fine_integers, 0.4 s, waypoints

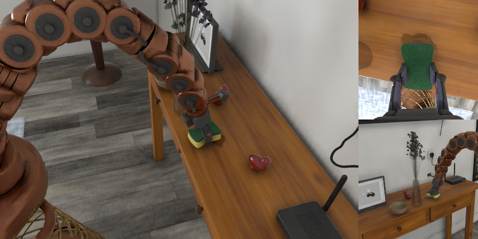R 503 -424 47, 27 -11 -96, -53 -85 -5, 44. Camera -174 -691 793, 64 34 -69, 47 -88 1
50327,-42424,4721,29572,-8533,4622,4417

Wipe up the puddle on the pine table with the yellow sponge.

50151,-42521,4721,29590,-8512,4584,4244
